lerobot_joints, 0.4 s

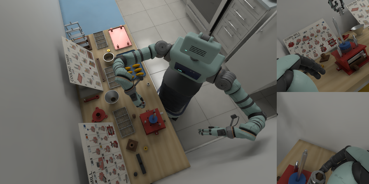R joints 89 58 -29 93 135 -104 57, 531 -113 275, -28 30 -91, 75 67 -1, 11, tips 13 23 104, 14 55 105, 6 38 53. L joints 25 72 21 120 135 -89 30, 438 270 182, -5 -41 -91, -75 62 -24, 63, tips 12 -2 105, 18 -77 106, 3 -77 105. Torso joints 149. Base. Camera 743 21 1047, -31 -24 -92, -55 83 -3
{"right_j1.pos": 89.2, "right_j2.pos": 58.3, "right_j3.pos": -29.3, "right_j4.pos": 93.3, "right_j5.pos": 135.3, "right_j6.pos": -103.9, "right_j7.pos": 57.1, "right_grip.pos": 13, "right_thumb_x.pos": 12.8, "right_thumb_y.pos": 22.9, "right_thumb_z.pos": 104.0, "right_index_x.pos": 14.0, "right_index_y.pos": 55.1, "right_index_z.pos": 105.0, "right_middle_x.pos": 5.6, "right_middle_y.pos": 37.7, "right_middle_z.pos": 52.7, "left_j1.pos": 25.3, "left_j2.pos": 71.9, "left_j3.pos": 21.0, "left_j4.pos": 120.1, "left_j5.pos": 135.1, "left_j6.pos": -88.9, "left_j7.pos": 30.2, "left_grip.pos": 78, "left_thumb_x.pos": 12.5, "left_thumb_y.pos": -1.6, "left_thumb_z.pos": 104.6, "left_index_x.pos": 17.6, "left_index_y.pos": -76.9, "left_index_z.pos": 105.5, "left_middle_x.pos": 3.2, "left_middle_y.pos": -77.5, "left_middle_z.pos": 105.4, "t1.pos": 148.7, "forward.pos": 0.0, "left.pos": 0.0, "turn_left.pos": 0.0}

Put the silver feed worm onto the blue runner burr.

{"right_j1.pos": 101.5, "right_j2.pos": 45.6, "right_j3.pos": -32.7, "right_j4.pos": 76.4, "right_j5.pos": 140.2, "right_j6.pos": -111.3, "right_j7.pos": 51.2, "right_grip.pos": 0, "right_thumb_x.pos": 15.8, "right_thumb_y.pos": 37.9, "right_thumb_z.pos": 100.0, "right_index_x.pos": 15.5, "right_index_y.pos": 40.4, "right_index_z.pos": 100.3, "right_middle_x.pos": 5.6, "right_middle_y.pos": 37.7, "right_middle_z.pos": 52.6, "left_j1.pos": 25.4, "left_j2.pos": 72.1, "left_j3.pos": 21.1, "left_j4.pos": 120.2, "left_j5.pos": 135.2, "left_j6.pos": -88.9, "left_j7.pos": 30.4, "left_grip.pos": 78, "left_thumb_x.pos": 12.5, "left_thumb_y.pos": -1.8, "left_thumb_z.pos": 104.6, "left_index_x.pos": 17.5, "left_index_y.pos": -77.5, "left_index_z.pos": 105.5, "left_middle_x.pos": 3.3, "left_middle_y.pos": -77.3, "left_middle_z.pos": 105.4, "t1.pos": 147.9, "forward.pos": -0.1, "left.pos": 0.0, "turn_left.pos": 0.0}
